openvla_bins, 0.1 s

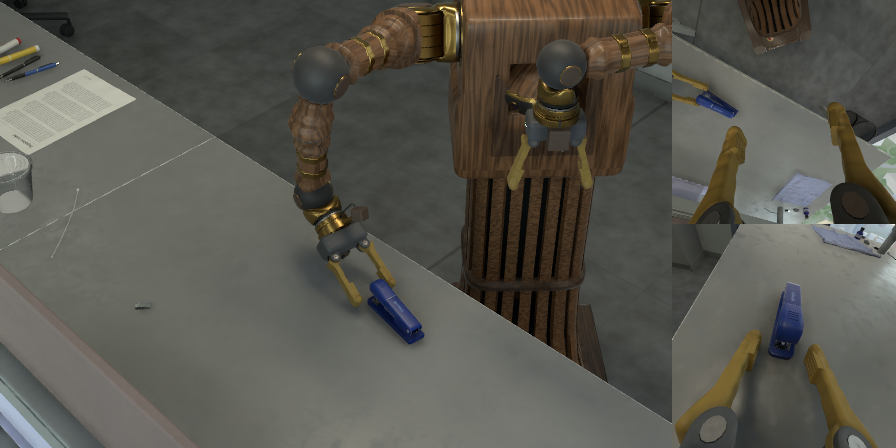R 64 117 1872, 50 82 -26, -83 38 -40, 55. L 340 -71 1662, 5 77 63, 100 -2 -5, 100. Camera 1298, -4 -78 -63

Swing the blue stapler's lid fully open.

128 129 128 128 128 128 141 128 128 128 128 128 128 255
